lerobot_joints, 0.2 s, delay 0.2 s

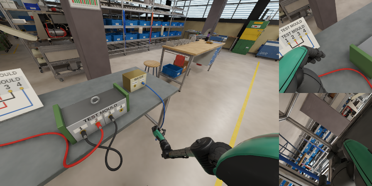R joints 35 29 -105 37 -65 -68 82, 490 -383 584, 71 -70 -9, 70 71 -1, 22, tips 17 21 106, 17 73 108, 6 43 74, -10 40 66, -22 39 59. L joints 99 110 -68 125 107 -67 30, 386 362 1116, 4 -38 -92, -100 -9 0, 96, tips 15 12 123, 21 -106 124, 4 -106 126, -13 -106 122, -28 -105 102. Torso joints 249. Base. Camera 137 -31 1314, 73 -29 -62, -34 -94 4
{"right_j1.pos": 35.1, "right_j2.pos": 28.6, "right_j3.pos": -104.8, "right_j4.pos": 37.2, "right_j5.pos": -65.4, "right_j6.pos": -67.9, "right_j7.pos": 81.8, "right_grip.pos": 23, "right_thumb_x.pos": 16.8, "right_thumb_y.pos": 21.1, "right_thumb_z.pos": 106.3, "right_index_x.pos": 16.8, "right_index_y.pos": 73.4, "right_index_z.pos": 107.7, "right_middle_x.pos": 6.3, "right_middle_y.pos": 43.1, "right_middle_z.pos": 73.8, "right_ring_x.pos": -9.8, "right_ring_y.pos": 40.1, "right_ring_z.pos": 66.0, "right_little_x.pos": -21.6, "right_little_y.pos": 39.1, "right_little_z.pos": 59.5, "left_j1.pos": 98.5, "left_j2.pos": 109.8, "left_j3.pos": -68.4, "left_j4.pos": 125.0, "left_j5.pos": 106.7, "left_j6.pos": -66.6, "left_j7.pos": 30.0, "left_grip.pos": 100, "left_thumb_x.pos": 14.6, "left_thumb_y.pos": 12.0, "left_thumb_z.pos": 122.9, "left_index_x.pos": 21.2, "left_index_y.pos": -105.8, "left_index_z.pos": 123.9, "left_middle_x.pos": 3.6, "left_middle_y.pos": -106.3, "left_middle_z.pos": 125.5, "left_ring_x.pos": -12.8, "left_ring_y.pos": -106.3, "left_ring_z.pos": 121.5, "left_little_x.pos": -28.0, "left_little_y.pos": -104.6, "left_little_z.pos": 102.1, "t1.pos": 248.9, "forward.pos": 0.0, "left.pos": 0.0, "turn_left.pos": 0.0}

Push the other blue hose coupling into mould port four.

{"right_j1.pos": 37.2, "right_j2.pos": 27.1, "right_j3.pos": -105.4, "right_j4.pos": 28.7, "right_j5.pos": -67.3, "right_j6.pos": -61.7, "right_j7.pos": 89.1, "right_grip.pos": 23, "right_thumb_x.pos": 16.7, "right_thumb_y.pos": 20.9, "right_thumb_z.pos": 106.3, "right_index_x.pos": 16.8, "right_index_y.pos": 72.8, "right_index_z.pos": 107.1, "right_middle_x.pos": 6.4, "right_middle_y.pos": 43.4, "right_middle_z.pos": 74.6, "right_ring_x.pos": -9.9, "right_ring_y.pos": 40.1, "right_ring_z.pos": 65.9, "right_little_x.pos": -21.4, "right_little_y.pos": 39.2, "right_little_z.pos": 59.5, "left_j1.pos": 98.6, "left_j2.pos": 109.8, "left_j3.pos": -68.4, "left_j4.pos": 125.0, "left_j5.pos": 106.7, "left_j6.pos": -66.6, "left_j7.pos": 30.0, "left_grip.pos": 100, "left_thumb_x.pos": 14.7, "left_thumb_y.pos": 12.3, "left_thumb_z.pos": 123.5, "left_index_x.pos": 21.1, "left_index_y.pos": -106.2, "left_index_z.pos": 124.7, "left_middle_x.pos": 3.7, "left_middle_y.pos": -105.7, "left_middle_z.pos": 125.4, "left_ring_x.pos": -12.7, "left_ring_y.pos": -105.9, "left_ring_z.pos": 121.5, "left_little_x.pos": -28.0, "left_little_y.pos": -104.7, "left_little_z.pos": 102.2, "t1.pos": 248.9, "forward.pos": 0.2, "left.pos": 0.0, "turn_left.pos": 0.0}
